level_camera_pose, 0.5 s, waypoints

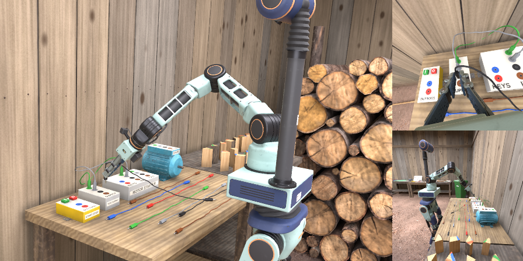R -325 500 1569, -61 75 26, 39 0 92, 13. Base. Camera 646, 1 19 98, 100 -6 0
R419625642439575526539500592013 B500500500

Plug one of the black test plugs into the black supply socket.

R414632645436572527540501592007
